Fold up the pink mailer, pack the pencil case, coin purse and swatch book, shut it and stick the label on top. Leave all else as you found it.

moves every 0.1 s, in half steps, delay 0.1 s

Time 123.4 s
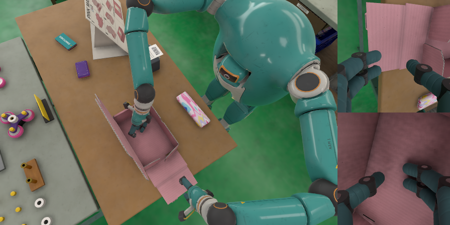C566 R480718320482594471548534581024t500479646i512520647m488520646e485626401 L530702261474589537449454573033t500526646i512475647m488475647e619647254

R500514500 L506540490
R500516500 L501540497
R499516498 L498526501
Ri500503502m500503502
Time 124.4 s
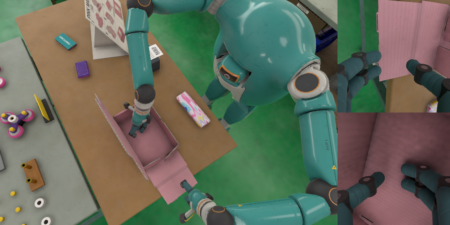C566 R480718320482594471548534581022t500479646i512518646m488517646e485626401 L531709260474589537450455573033t500526646i512475647m488475647e619650254

Ri500507503m500508503 L496500498
Ri500508503
Rm500509503
Ri500508503 L499500498
Ri500509503m500509503 L495512498
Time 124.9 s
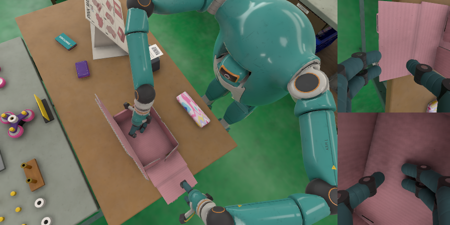C566 R480718320482594471548534581022t500479646i512519646m488518646e485626401 L531709260474589537450454573033t500526646i512475647m488475647e618650254

R499518498 L487532498
R500520500m500509503 L483542498
Ri500509503 L485536502
R498522501m500510504 L489526504
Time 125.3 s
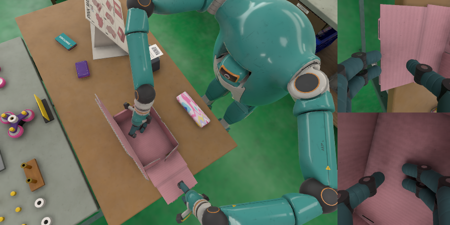C566 R480718320482594471548534581023t500479646i512519646m488519646e485626401 L528716260474589538450454573033t500526646i512475647m488475647e615654255

L492516507
R498524501 L492508509
Ri500510503m500511504 L490504510
R500526500 L489500509501502502500
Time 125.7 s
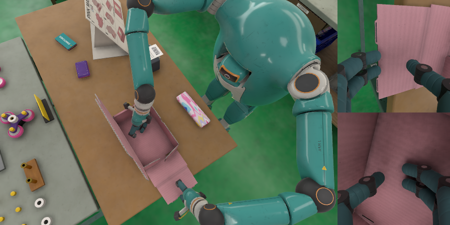C566 R480718320482594471548534581023t500479646i512519646m488519646e485626401 L527718262474589537449455573035t500526646i512474647m488474647e614655255

L492498507504502502500
R500528500m500512504 L493496504506500503500
L495498503507500505500i500504499m500504499
Ri500511504 L495496503507500505500i500505499m500505499
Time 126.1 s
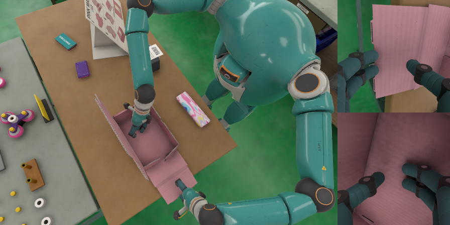C566 R480718320482594471548534581023t500479646i512519646m488519646e485627401 L527718262473588539451452572038t500526646i512471647m488471647e615656255

R500530500m500513504 L495496503506500503500i500506499m500506499
L495496503506502503500i500507499m500507499
Li500508499m500508499
Ri500512504m500514504 Li500509498m500509498
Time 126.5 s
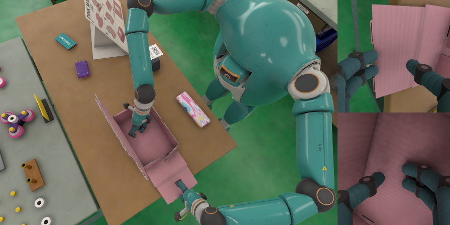C566 R480718320482594471548534581023t500479646i512519646m488519646e485627401 L527717262471586542452449571037t500526646i512471647m488472647e615656255

hold
Li500509498m500509498
Ri500513504m500515504 L491500508i500509498m500509498
L491500508504500502500i500510498m500510498
L490498510
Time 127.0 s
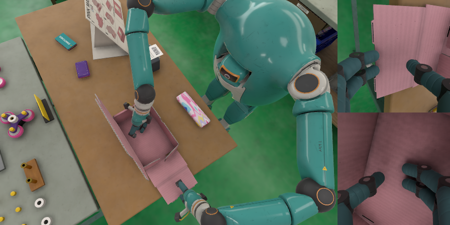C566 R480718320482594471548534581023t500479646i512519646m488519646e485627401 L527717262471586542451449571036t500526646i512472647m488473647e615656255

Rm500515504 L490496510
Rm500516504 L490492510i500511498m500511498
Ri500513504 L490492510503502501500
L488490511500502500500i500512497m500512497
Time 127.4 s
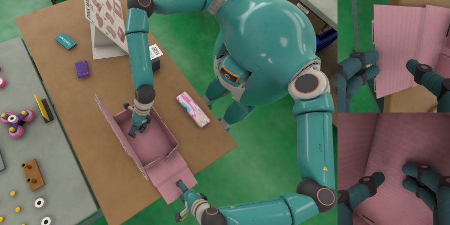C566 R480718320482594471548534581023t500479646i512520646m488519646e485627401 L527716262471586542451449571036t500526646i512473647m488473647e615655255

L487486514496500498500
Ri500513504m500516504 L485480518493500495500i500512497m500512497e489478497
L481478523488502491500
L478476526487502489500i500512497m500512497
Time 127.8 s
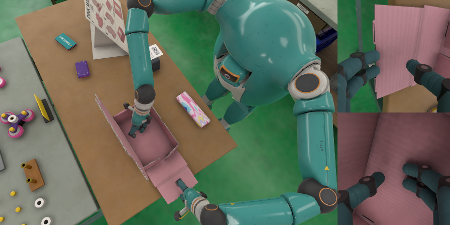C566 R480718320482594471548534581024t500479646i512520646m488520646e485627401 L527713262475590536449456574035t500526646i512474647m488473647e613651254

L478474526488502491500m500512497
Rm500516504 L476478527490500494500i500512497m500513497
Ri500513504 L476480530493500495500i500512497
L474484531494502494500
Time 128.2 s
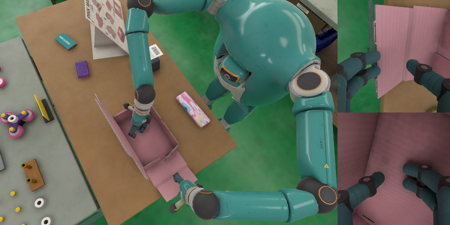C566 R480718320482594471548534581024t500479646i512520646m488520646e485627401 L525707265482595525446469578034t500526646i512475646m488475646e609647255

Rm500517504 L473488534494502494500
L481488520504502502500
L498488497520502514500i500506500m500506500
Ri500514504 L515498473526500517500t500508500i500494502m500494502
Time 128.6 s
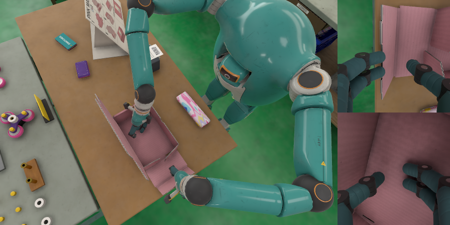C566 R480718320482594471548535580024t500479646i512520646m488520646e485627401 L522702269482594527447467578024t500526646i512485644m488484644e607646255

R499532503 L525512458522500515500i500486502m500486502
L524532461515500510500i500484502m500485502
L519550469m500489501
L510556481
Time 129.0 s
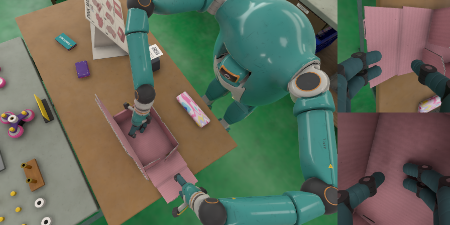C566 R480718320482594471548535580024t500479646i512520646m488520646e485627401 L526706263475589537450455574045t500533646i512471646m488472647e615650254

Rm500517504 L502552492i500497500m500497500
L493538504
L484514516500500500500
L482488522499500503500
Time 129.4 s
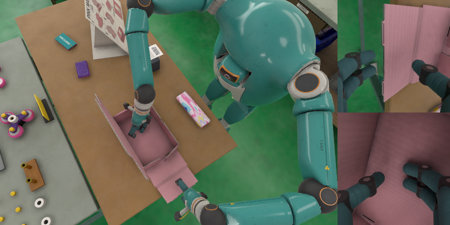C566 R480718320482594471548535581024t500479646i512520646m488520646e485627401 L527715262474589537450455574049t500534646i512467647m488467647e614653255

L485468522498500504500
L487456521498500504500
L485452522498500504500
L482454529498500504500
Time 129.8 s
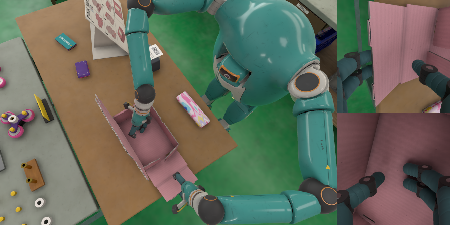C566 R480718320482594471548535580024t500479646i512520647m488520646e485627401 L524706268472589536451455575050t500534646i512466647m488467647e614650254

L476454534497500506500
L474458540497500506500i500501500
L472460544497500506500e487478501
L470466549495500507500i500502500
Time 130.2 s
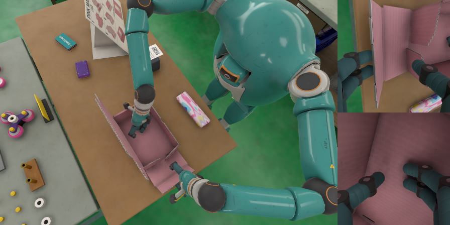C566 R480718320482594471548535581024t500479646i512520647m488520646e485627401 L520697275468589533453455576051t500534646i512466647m488466647e612646254

L468470553493500508500
L467478555495500507500
Ri500513504 L465482556496500509500
L465488556496500509500i500503500m500502500
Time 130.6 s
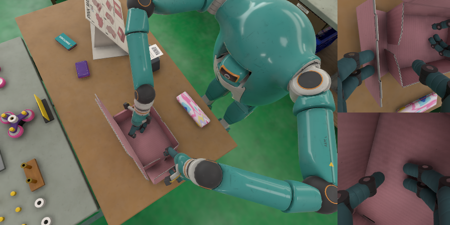C566 R480718320482594471548535581024t500479646i512520647m488520646e485627401 L513691287463588529456455578051t500534646i512466647m488466647e608644255

L466492554497500506500i500502500
L468496548i500500499
L467502544i500499500m500503500
Rm500517505 L474504531500500500500
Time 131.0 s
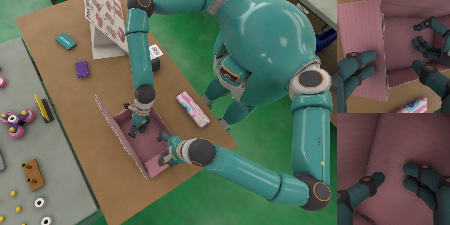C566 R480718320482594471548535580024t500479646i512520647m488520646e485627401 L507688298459587527458456579050t500534646i512468646m488466647e599645257

L486504512
Ri500512504 L505498485
L526488453
Rm500517504 L544482431t500504500i500496500m500496500
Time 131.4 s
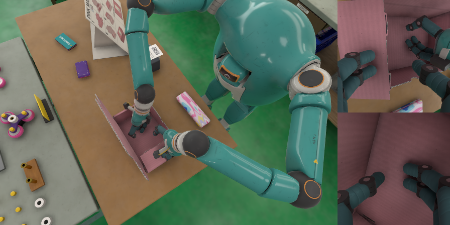C566 R480717320482594471548535580024t500479646i512520647m488520647e485627401 L506688299459587527458456579049t500534646i512467647m488469647e601644256

Ri500512503 L551484423498500504500m500495500
L539490439i500497500m500494500
L517496470498500501500
Lm500499500
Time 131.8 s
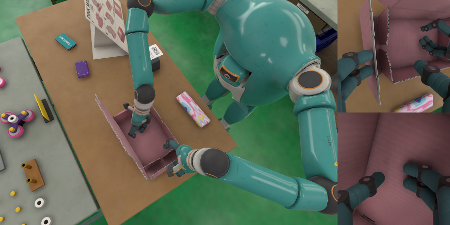C566 R480717320482594471548535581024t500479646i512520647m488520647e485627401 L516684286457587526458456580057t500537646i512464647m488463647e613641254

hold
Lm500501500
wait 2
L496506498
hold
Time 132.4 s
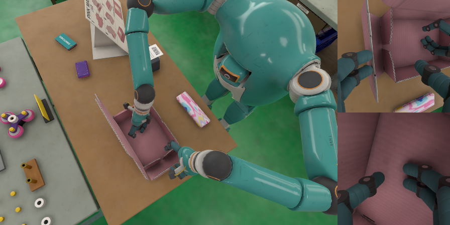C566 R480717320482594471548535581024t500479646i512520647m488520647e485627401 L516684286458587525458457580057t500538646i512463647m488463647e613641254

hold
hold
L524502466494500506500
L553502431487498510500
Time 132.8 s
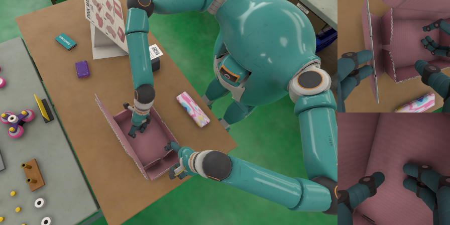C566 R480717320482594470548535581024t500479646i512520647m488520647e485626401 L516685285457587525459457580057t500538646i512463647m488463647e616641254

L564506415486498512500e597468500
L561516417490500510500e589466507
L556534420497502506500e577482509
Ri500512503 L547552425503502505500e553494509
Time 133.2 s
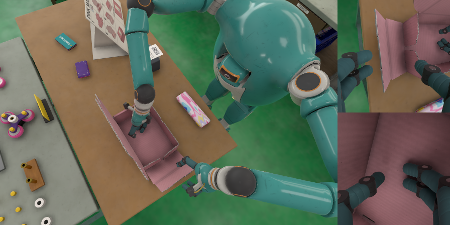C566 R480717320482594470548535581024t500479646i512520647m488520647e485627401 L529686268450585517461461583057t500538646i512463647m488463647e635635255

L532580447505502504500e530518504
Rm500518504 L514586472505504504500e509530500
Ri500511503 L502564492
L497524495
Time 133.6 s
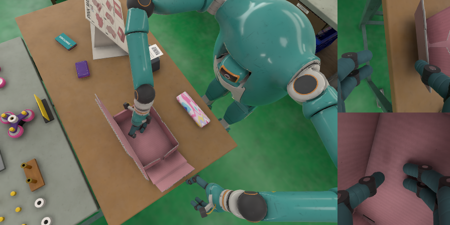C566 R480718320482594470548535581024t500479646i512520646m488520647e485627401 L535702259448583521465456583057t500538646i512463647m488463647e639639255

hold
hold
L484508521
L471512542
